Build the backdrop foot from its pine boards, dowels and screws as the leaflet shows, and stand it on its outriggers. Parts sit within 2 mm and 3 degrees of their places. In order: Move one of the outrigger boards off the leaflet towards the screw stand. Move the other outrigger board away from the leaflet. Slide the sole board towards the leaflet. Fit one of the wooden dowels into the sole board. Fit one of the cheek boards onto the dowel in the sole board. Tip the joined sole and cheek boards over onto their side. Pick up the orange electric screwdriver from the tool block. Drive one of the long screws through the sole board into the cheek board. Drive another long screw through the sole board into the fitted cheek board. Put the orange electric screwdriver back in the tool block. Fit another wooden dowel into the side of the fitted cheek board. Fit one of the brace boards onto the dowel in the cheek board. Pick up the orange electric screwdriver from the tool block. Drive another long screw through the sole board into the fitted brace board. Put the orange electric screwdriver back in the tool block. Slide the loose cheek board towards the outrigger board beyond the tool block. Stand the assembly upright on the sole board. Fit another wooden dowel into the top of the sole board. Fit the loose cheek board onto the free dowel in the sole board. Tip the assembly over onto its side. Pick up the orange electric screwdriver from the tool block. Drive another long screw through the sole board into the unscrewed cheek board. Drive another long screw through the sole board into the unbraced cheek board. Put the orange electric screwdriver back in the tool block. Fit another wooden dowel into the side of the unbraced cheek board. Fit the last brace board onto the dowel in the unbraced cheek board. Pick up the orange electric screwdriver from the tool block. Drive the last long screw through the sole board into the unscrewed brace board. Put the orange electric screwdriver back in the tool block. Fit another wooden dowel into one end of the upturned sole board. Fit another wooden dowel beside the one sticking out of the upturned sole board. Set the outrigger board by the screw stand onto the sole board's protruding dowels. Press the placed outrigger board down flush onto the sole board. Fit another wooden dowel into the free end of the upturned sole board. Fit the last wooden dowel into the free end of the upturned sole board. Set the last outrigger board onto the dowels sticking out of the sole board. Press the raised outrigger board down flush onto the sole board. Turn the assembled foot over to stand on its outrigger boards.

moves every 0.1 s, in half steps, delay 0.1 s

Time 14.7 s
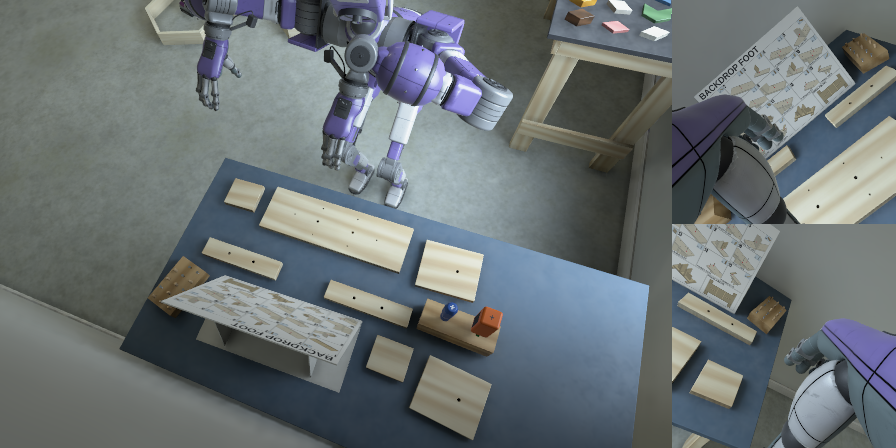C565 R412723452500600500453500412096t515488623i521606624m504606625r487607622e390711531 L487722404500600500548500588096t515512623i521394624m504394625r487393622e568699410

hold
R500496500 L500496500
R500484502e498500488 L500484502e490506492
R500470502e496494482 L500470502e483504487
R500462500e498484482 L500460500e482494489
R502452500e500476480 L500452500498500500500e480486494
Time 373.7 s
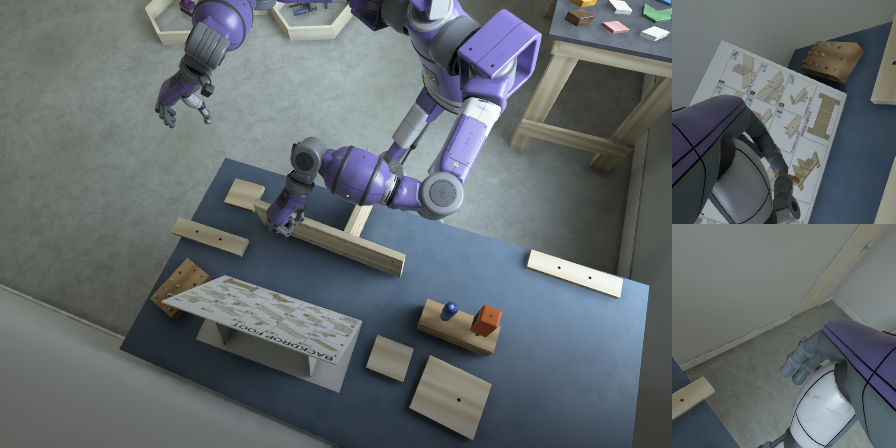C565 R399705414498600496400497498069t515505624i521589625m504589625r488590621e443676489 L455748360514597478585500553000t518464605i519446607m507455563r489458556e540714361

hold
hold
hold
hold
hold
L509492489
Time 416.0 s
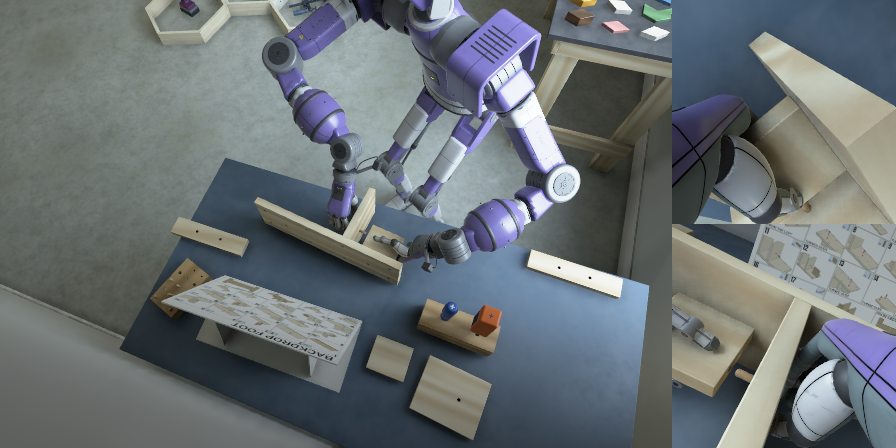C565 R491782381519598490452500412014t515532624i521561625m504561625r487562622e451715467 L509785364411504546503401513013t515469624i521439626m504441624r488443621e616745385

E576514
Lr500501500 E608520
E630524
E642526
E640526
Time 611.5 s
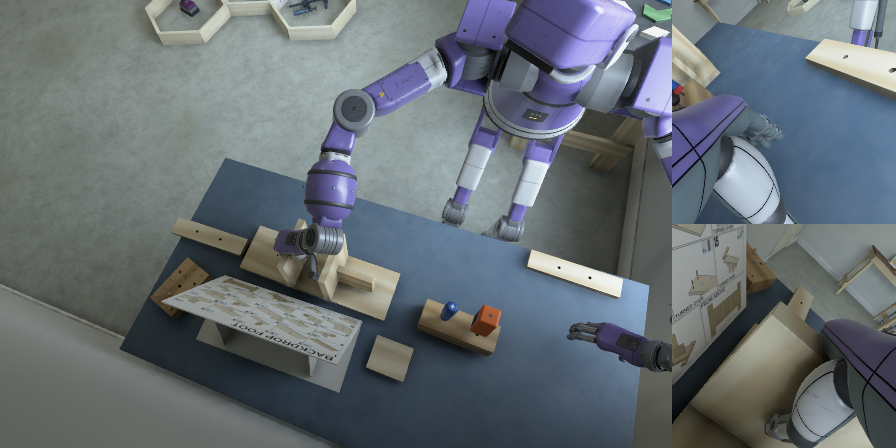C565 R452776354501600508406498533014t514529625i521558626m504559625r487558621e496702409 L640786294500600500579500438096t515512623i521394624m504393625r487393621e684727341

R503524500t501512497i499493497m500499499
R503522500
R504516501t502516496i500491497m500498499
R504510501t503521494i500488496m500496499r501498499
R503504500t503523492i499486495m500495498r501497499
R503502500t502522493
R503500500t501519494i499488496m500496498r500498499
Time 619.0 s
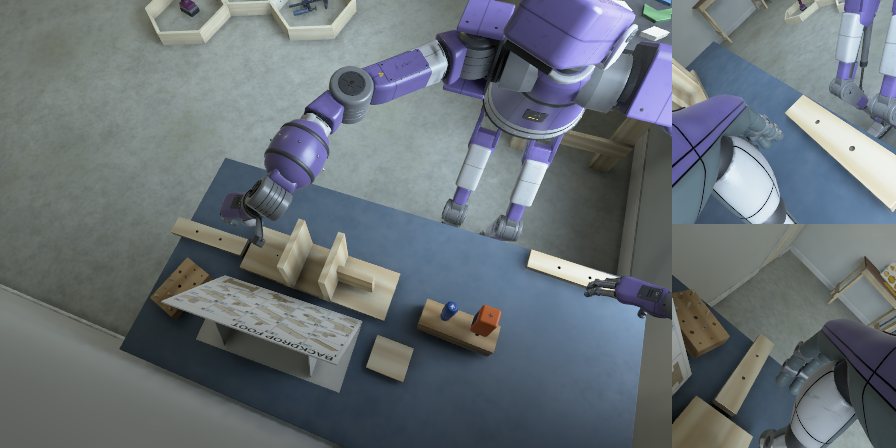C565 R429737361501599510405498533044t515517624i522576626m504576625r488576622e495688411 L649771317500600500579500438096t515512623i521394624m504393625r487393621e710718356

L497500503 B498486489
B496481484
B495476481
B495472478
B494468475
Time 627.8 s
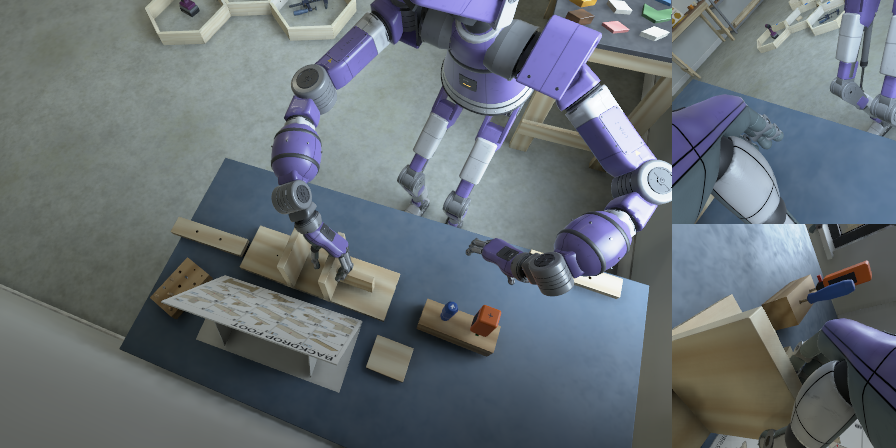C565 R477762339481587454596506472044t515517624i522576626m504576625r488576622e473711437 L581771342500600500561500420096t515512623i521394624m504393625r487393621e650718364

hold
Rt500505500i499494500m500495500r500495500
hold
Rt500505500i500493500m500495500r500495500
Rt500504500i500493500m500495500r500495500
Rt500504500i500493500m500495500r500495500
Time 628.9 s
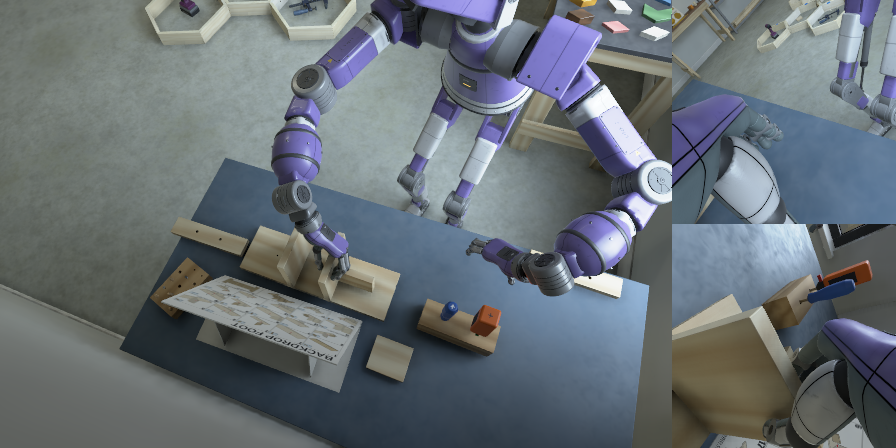C565 R477762339481586453596506472021t515527624i521563626m504564626r488564622e473712437 L581771342500600500561500420096t515512623i521394624m504393625r487393621e650718364

Rt500505500i500499500m500499500r500495500
Rt500505500i500499500r500495500
Rt500501500m500497499r500499500
Rt501513495i500492497m500493497r500497499
Rt503526489i499484494m501489495r501494498
Rt504534484i499480492m501487494r501493497
hold
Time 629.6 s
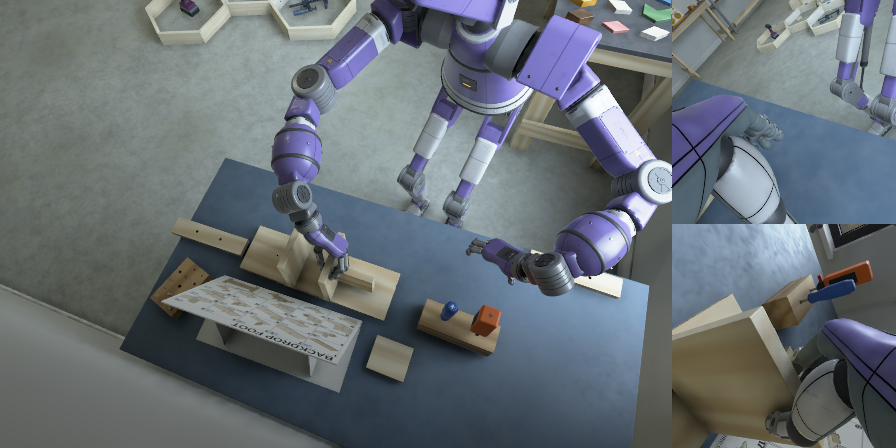C565 R477762339481586453596506473013t516533624i521562625m504560625r488559622e473712437 L581771342500600500561500420096t515512623i521394624m504393625r487393621e650718364

hold
R502496510495500502500
R506490521487500505500e466498546
R513484537476500508500e449498577
R521478553467500513500
R525480563462500515500
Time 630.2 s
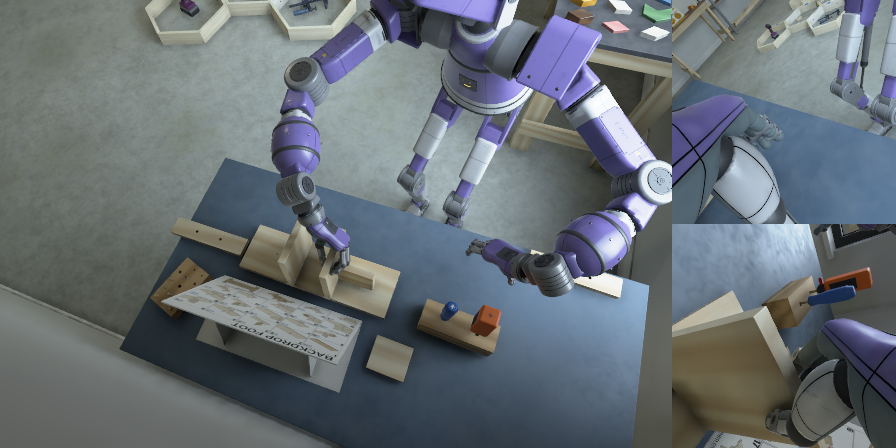C565 R478761343478581445596507472013t516533624i521562625m504560625r488559622e467712446 L581771342500600500561500420096t515512623i521394624m504393625r487393621e650718364

R527486569459500516500
R529494572459500516500
R531500573457500515500
R533510574457500515500
R533516574457498515500
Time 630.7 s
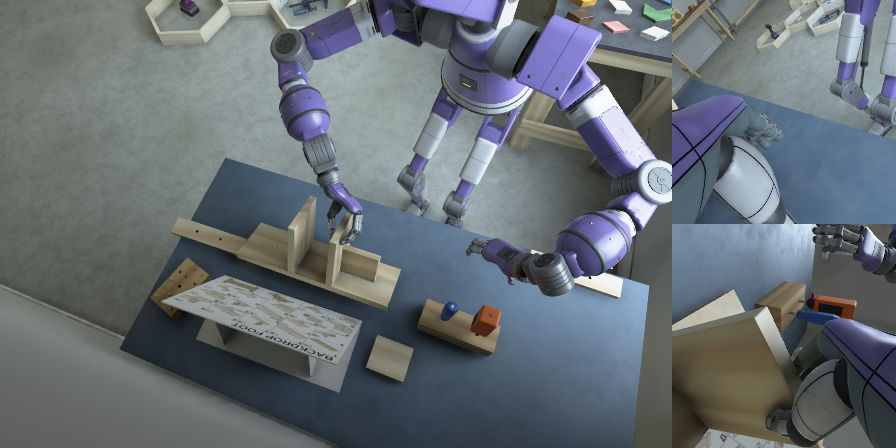C565 R485756359467551420594511468013t516533624i521562625m504560625r488559622e458715474 L581771342500600500561500420096t515512623i521394624m504393625r487393621e650718364

R534524572460498514500
R530530570464500514500
R529536568472500511500
R527542562480500508500
R527548560486500506500
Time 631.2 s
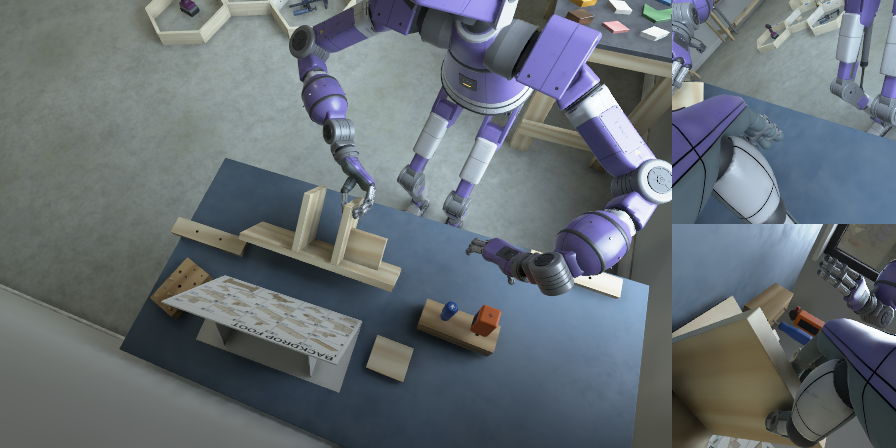C565 R493761380463514408593512465013t515532624i521561625m504559625r488558621e470739504 L581771342500600500561500420096t515512623i521394624m504393625r487393621e650718364

R524552556489500504500t504534484i499483493m501490496r501495498
R521554548492500503500
R518554540492502503500
R514548531495502502500
R511538523496500500500
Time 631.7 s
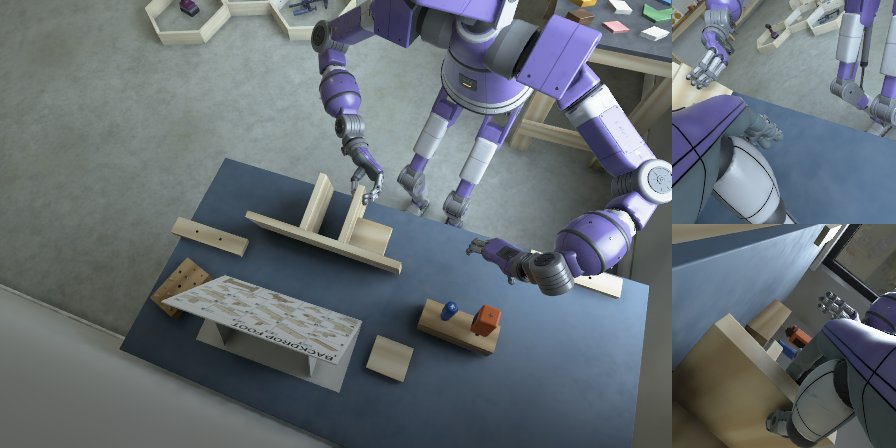C565 R499772393463503407592513463013t515532624i520561625m505559625r488558621e482746516 L581771342500600500561500420096t515512623i521394624m504393625r487393621e650718364

R507524512
R504516506
R500506500500500500500
hold
hold
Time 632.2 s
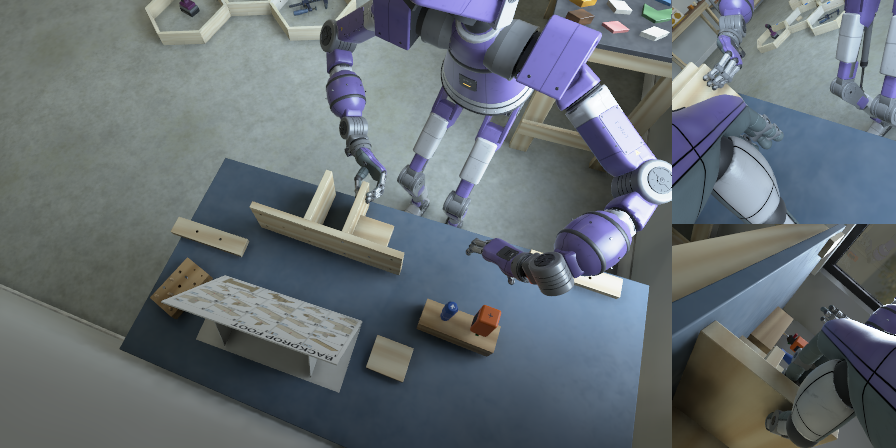C565 R500778397463500407592513463013t515533624i520561625m505559625r488558621e486748519 L581771342500600500561500420096t515512623i521394624m504393625r487393621e650718364

Rt501518494i500491497m500495498r500498499
Rt500499500i500499500m500499500r500499500
Ri500501500m500501500r500501500
Rt500499500i500502500m500502500r500502500
Rt500499500i500502500m500502500r500503500
R500500500t500498500i500503500m500503500r500503500
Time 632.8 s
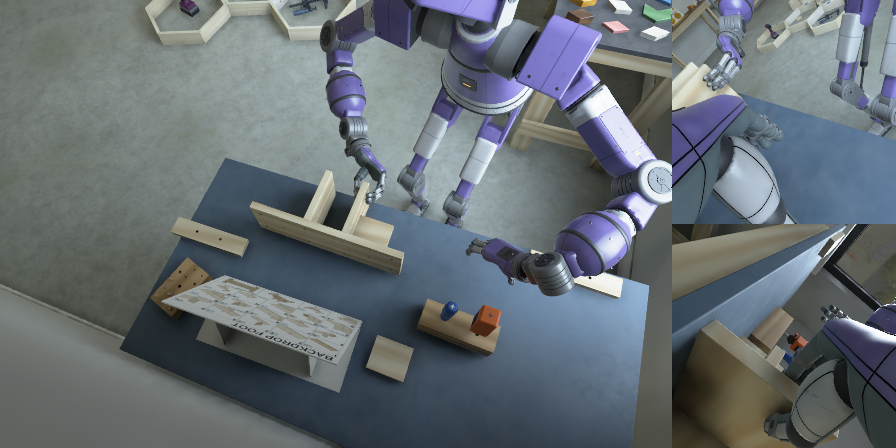C565 R500778396463501407592512463018t516530624i520564625m505562625r488560621e486748519 L581771342500600500561500420096t515512623i521394624m504393625r487393621e650718364

Rt500491500i500509500m500509500r500511500
Rt500487500i501514500m500514500r500513500
Rt500490500i501510500r500513500
Ri501504500
Rm499502500
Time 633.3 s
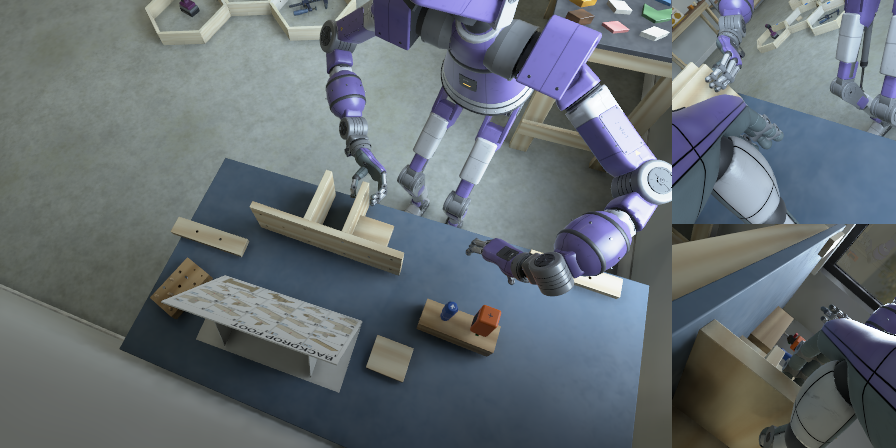C565 R500778396463501407592512463043t515518624i521576625m505576625r488575621e486748519 L581771342500600500561500420096t515512623i521394624m504393625r487393621e650718364

hold
hold
hold
R503500508
R508500520
R514498536
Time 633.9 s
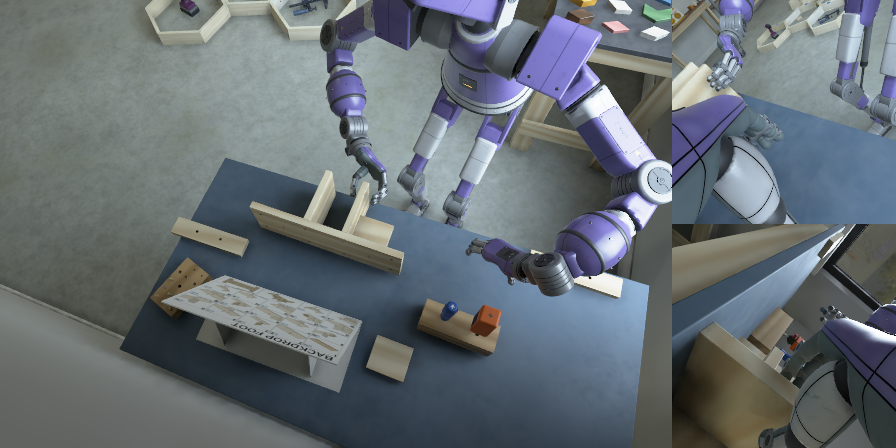C565 R501778398463501407592512463044t515517624i521576625m504576625r488577621e487748521 L581771342500600500561500420096t515512623i521394624m504393625r487393621e650718364

R522500555
R522500555
R517500542
R509500522
R505500509
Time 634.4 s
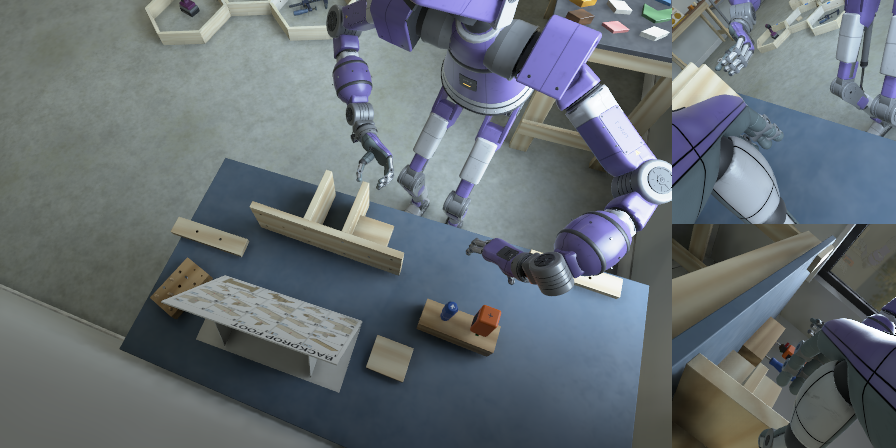C565 R506778410463501407592513463044t515517624i521576625m504576625r488577621e491744531 L581771342500600500561500420096t515512623i521394624m504393625r487393621e650718364

hold
hold
hold
R497494512
R494486530
R493478555
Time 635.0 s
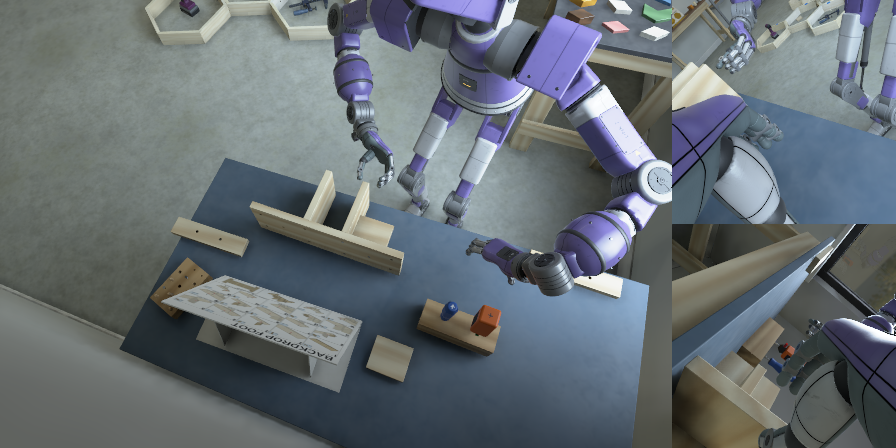C565 R506777411463501407592512463044t515517624i521576625m504576625r488577621e492743532 L581771342500600500561500420096t515512623i521394624m504393625r487393621e650718364

R491470573e500430555
R487464585e500414555
R487462585e505408554
R487462585e506402547
R488466579
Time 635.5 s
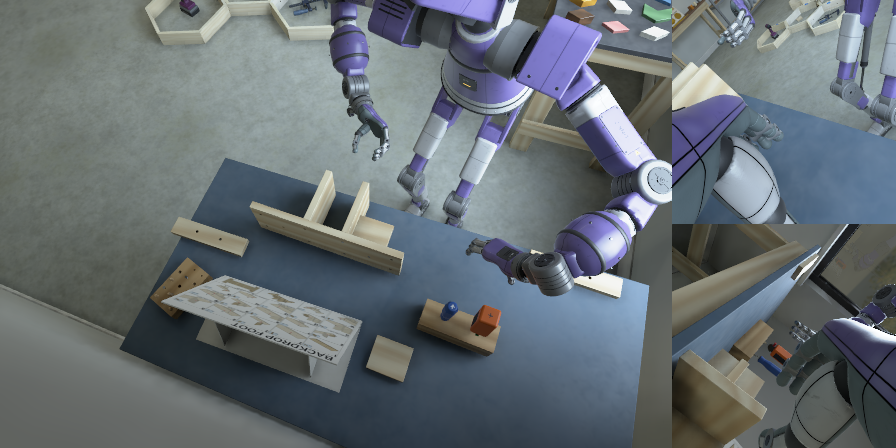C565 R503769431463501407592512464044t515517624i521576625m504576625r488577621e492722546 L581771342500600500561500420096t515512623i521394624m504393625r487393621e650718364

R491474560
R493482541
R495492520
hold
hold
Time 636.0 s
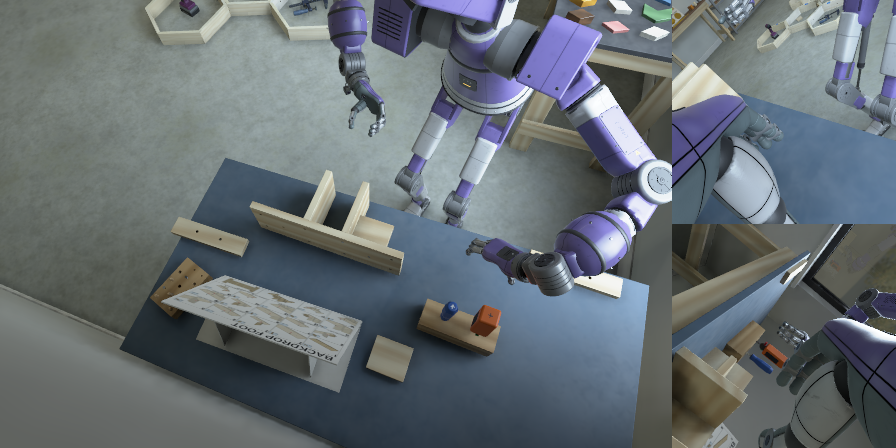C565 R501763445463501407592512463044t515517624i521576625m504577625r488577621e494706553 L581771342500600500561500420096t515512623i521394624m504393625r487393621e650718364

R500500500
hold
B500502500
B500507500
B501513500
B502519500
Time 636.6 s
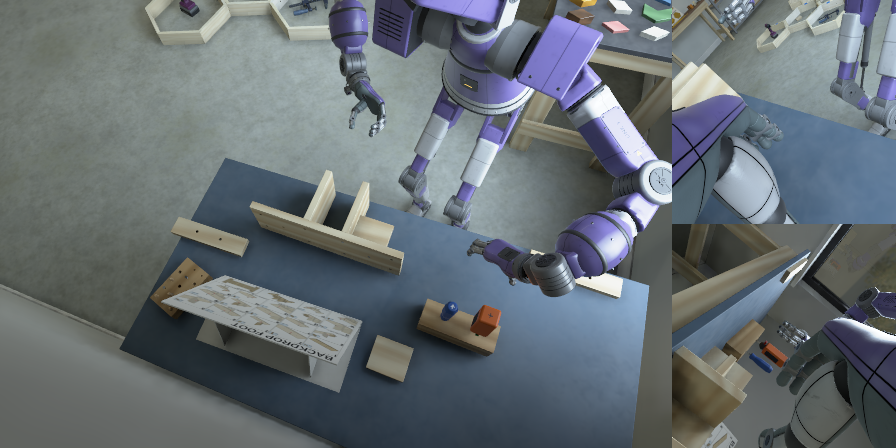C565 R502763444463501407592512463044t515517624i521576625m504576625r488577621e496706552 L582771341500600500561500420096t515512623i521394624m504393625r487393621e651718364

B502523500
B502527500
B502530501
B502532501
B502534501
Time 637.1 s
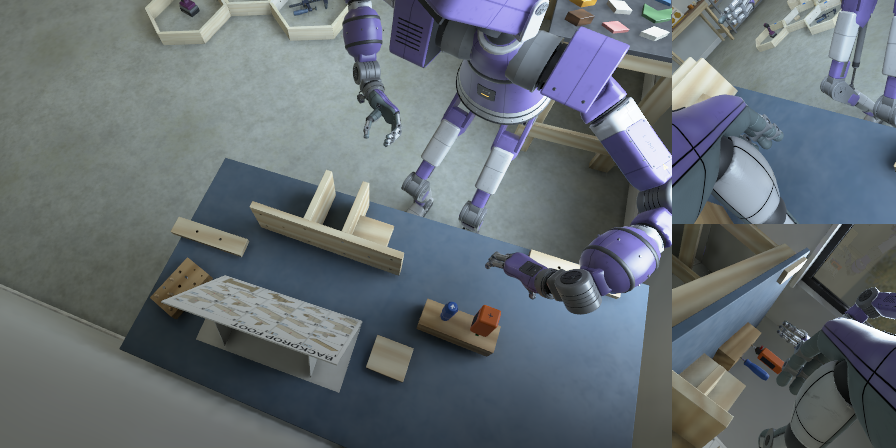C565 R513763435463501407592512463044t515517624i521576625m504577625r488577621e505706543 L593771331500600500561500421096t515512623i521394624m504393625r487393621e661718355

B502536500
B502536500
B503535501
B503533501
B502531500
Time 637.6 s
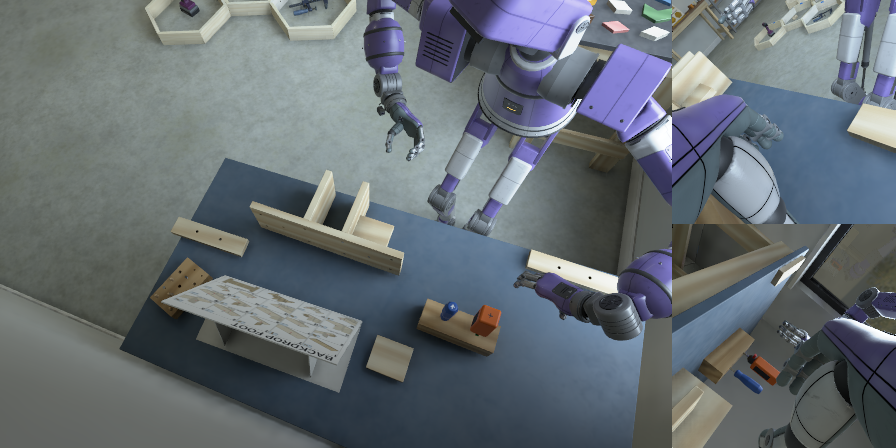C565 R530763420463501407592512463044t515517624i521576625m504577625r488577621e523706528 L610771317500600500561500421096t515512623i521394624m504393625r487393621e679718340

B502528500
B502524501
B501520501
B501515500
B501510500
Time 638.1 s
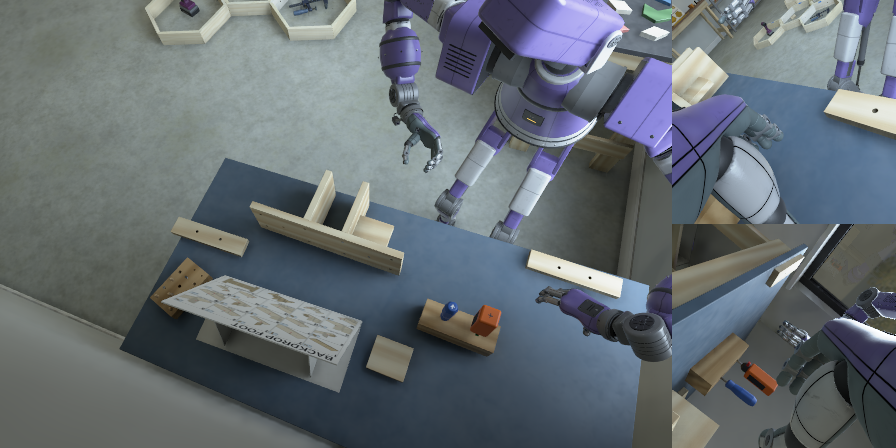C565 R539763412463501407592513464044t515517624i521576625m504577625r488577621e531706521 L619771309500600500561500421096t515512623i521394624m504393625r487393621e687718333

B500505500
hold
hold
hold
hold
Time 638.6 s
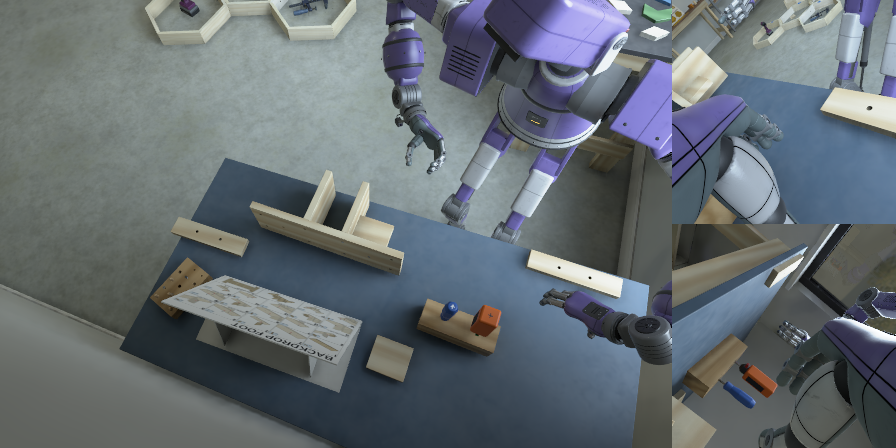C565 R540763411463501407592512463044t515517624i521576625m504577625r488577621e533706519 L621771308500600500561500421096t515512623i521394624m504393625r487393621e689718331

R491498487501502498500
R478498471503504495500
R461494452504506491500
R445494435505508489500
R441492426506510487500
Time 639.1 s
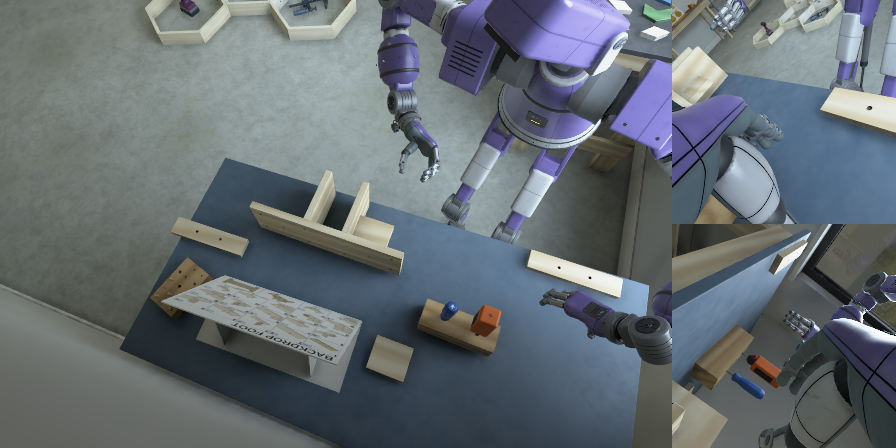C565 R532762401459506409591508460044t515517624i521576625m504577625r488577621e528711514 L621771308500600500561500421096t515512623i521394624m504393625r487393621e689718331

R438490422506510487500
R439492425506510487500
R439494425506510487500
R441492426506510487500
R442492427507510486500
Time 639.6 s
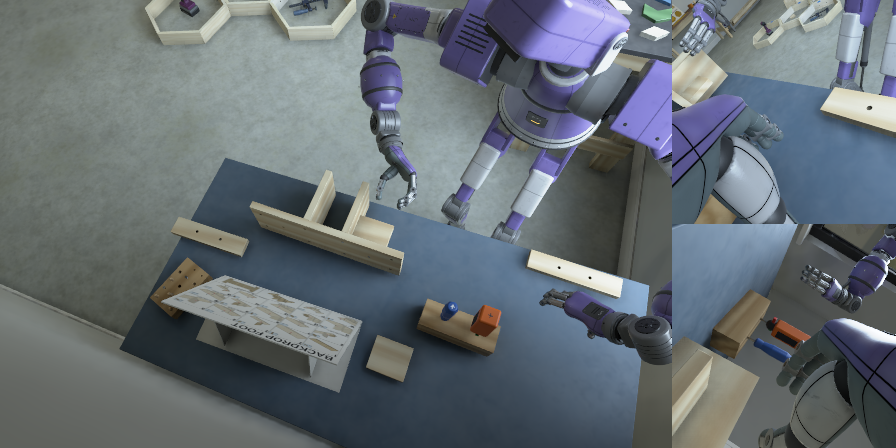C565 R515760381452516414587500451044t515517624i521576625m504577625r488577621e516720501 L621771308500600500561500421096t515512623i521394624m504393625r487393621e689718331

R444490432508512484500
R447486440509514482500
R461480465512518475500
R474472489514526467500
R484466510517530461500
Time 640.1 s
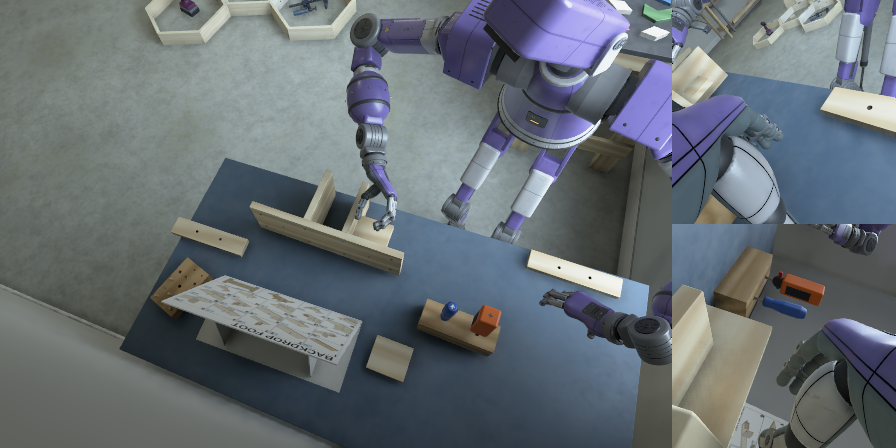C565 R502756369444535425577487437044t515517624i521576625m504577625r488577621e511724492 L621771308500600500561500421096t515512623i521394624m504393625r487393621e689718331

R488464519520530459500e510506512
R488464521520530461500e503498504
R486464520518532460500e499498497
R486464520518532460500
R486464520520532461500
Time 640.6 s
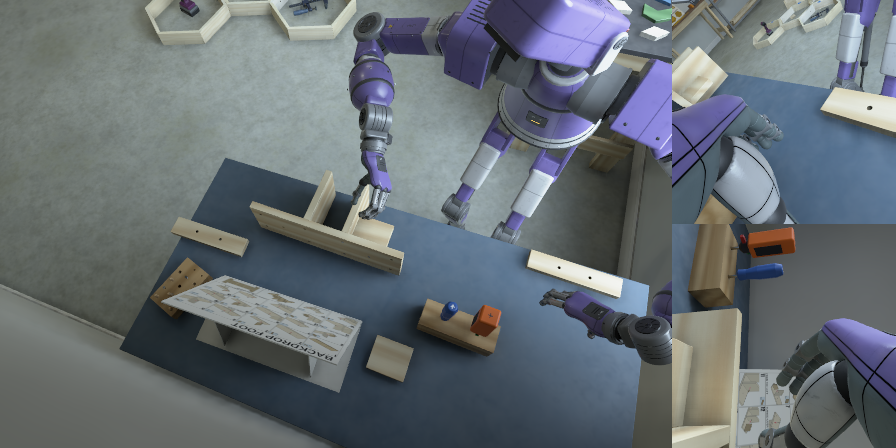C565 R498747375447569451547476415044t515517624i521576625m504577625r488577621e512724493 L621771308500600500561500421096t515512623i521394624m504393625r487393621e689718331

R487466518520530461500
R484464519520532459500
R483464521520532459500
R483466521518530460500
R484464528517530461500
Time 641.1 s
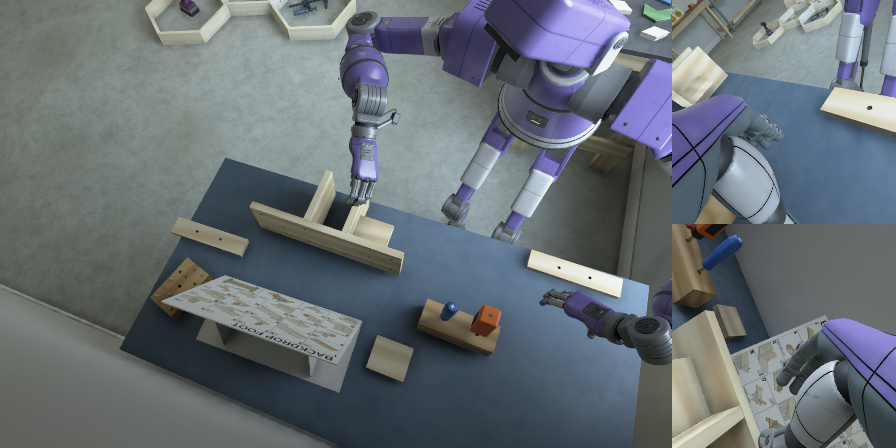C565 R495738382468593479510482402044t515517624i521576625m504577625r488577621e505717487 L621771308500600500561500421096t515512623i521394624m504393625r487393621e689718331

R486458538519530462500
R487450554518528464500
R492444565516524468500e502452523
R497452556512518475500e504474515
R497468541508514484500e504492506
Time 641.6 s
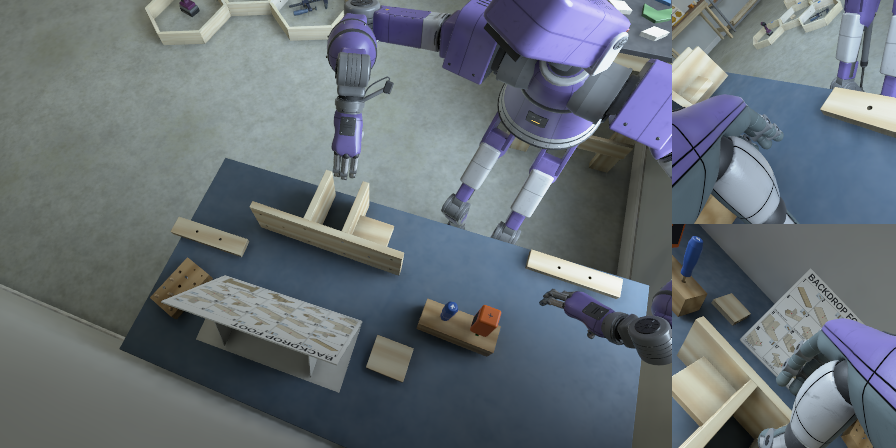C565 R494727395494600497485496401044t515517624i521576625m504577625r488577621e504707489 L621771308500600500561500421096t515512623i521394624m504393625r487393621e689718331

R498484521504508491500
R498496508
hold
hold
hold
hold
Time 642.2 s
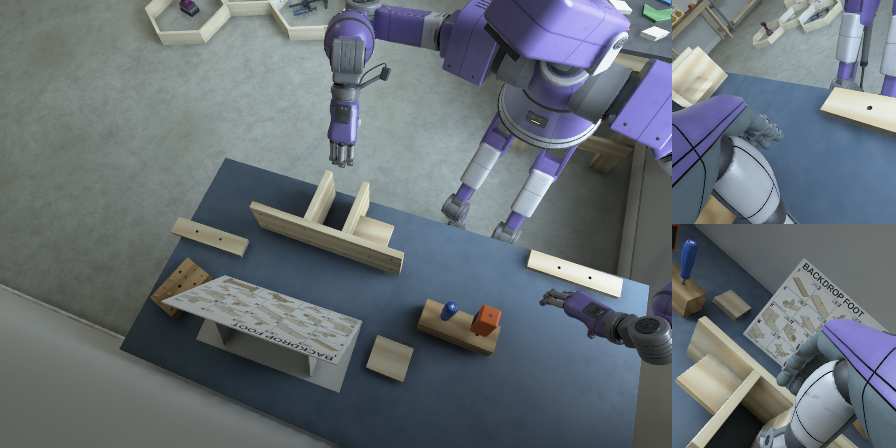C565 R494724399500600500480500402044t515517624i521576625m504577625r488577621e504707490 L621771308500600500561500421096t515512623i521394624m504393625r487393621e689718331

R501500498
hold
hold
R499504484500502500500t500499500i500501500m500501500r500501500
R496510471498506499500t500494500i500507500m500507500r500507500e491464491
R501512462498508499500t500488500i500512500m500512500r500512500e485508468
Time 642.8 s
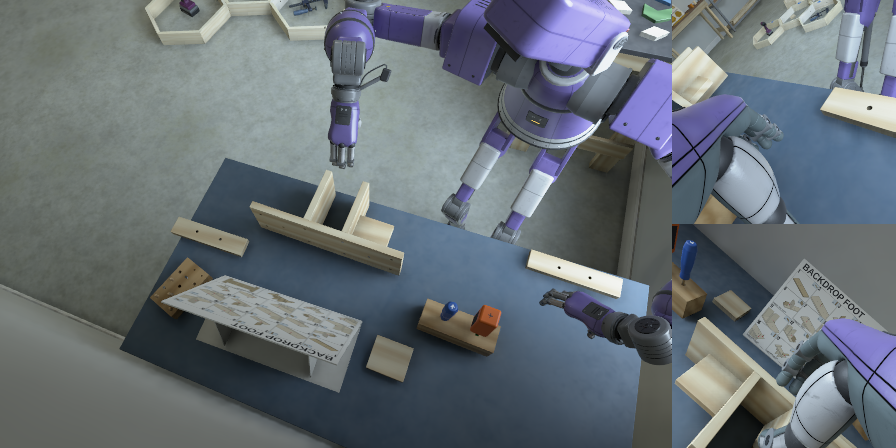C565 R493724397500600500479500402045t515517624i521577625m504577625r488577621e503702490 L621771308500600500561500421096t515512623i521394624m504393625r487393621e689718331

R508512453498508499500t500489500i500511500m500511500r500511500e478548445
R511512447498508499500e480554432
R527512437498508499500
R546510425497506501500
R560510420499504502500e487538400
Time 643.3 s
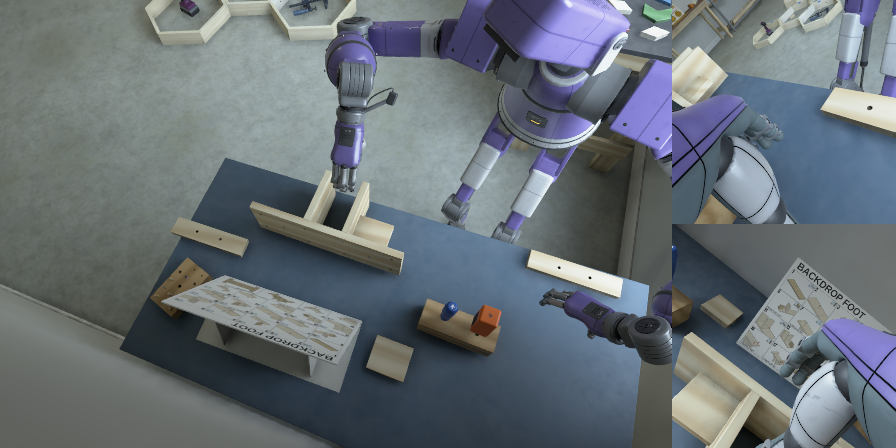C565 R498728382501600498471499404069t515505624i521589625m504589625r488589621e498716469 L621771308500600500561500421096t515512623i521394624m504393625r487393621e689718331

R561510423499504502500e492526403
R560510425498506499500e500524402
R558510424498506499500
R558508424
R560510425498504499500
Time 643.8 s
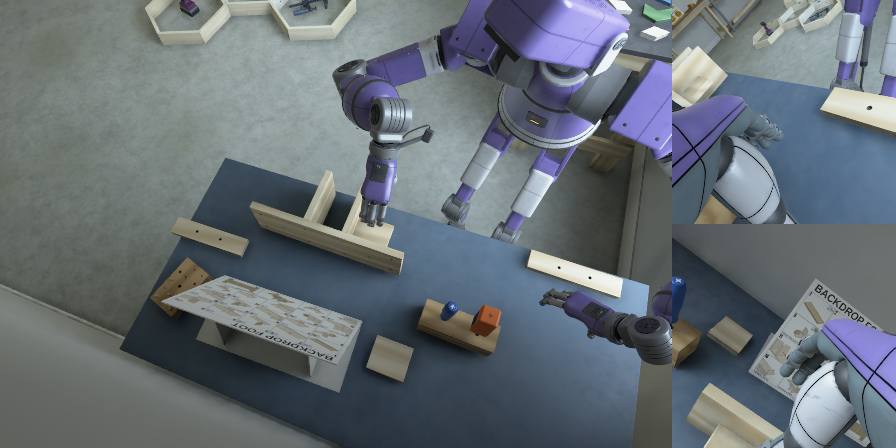C565 R513730363501600498467498406069t515505624i521589625m504589625r488589621e498722447 L621771308500600500561500421096t515512623i521394624m504393625r487393621e689718331

R561510421498506499500
R560510425
R564508425497504501500
R565508427
R567506428498502499500
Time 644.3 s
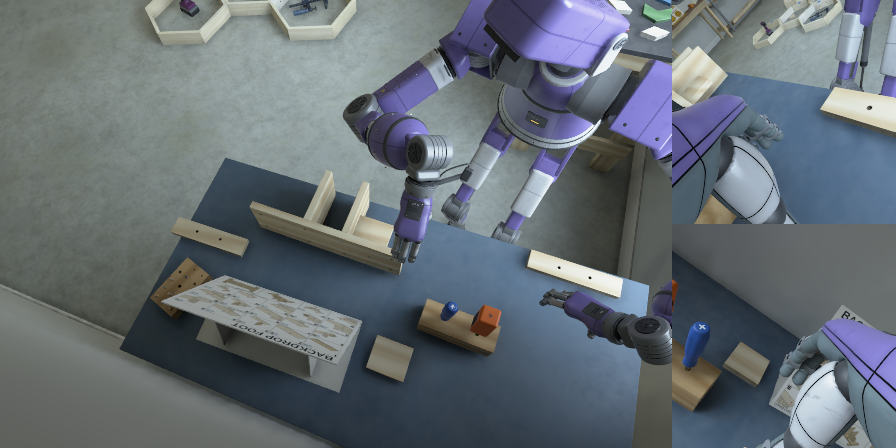C565 R531733339501600497463497407069t515505624i521589625m504589625r488589621e508724416 L621771308500600500561500421096t515512623i521394624m504393625r487393621e689718331

R568506431498504499500
R570506430
R572506431499502502500e546474434
R569504432499502502500e536452440
R568504431498504499500e544460443
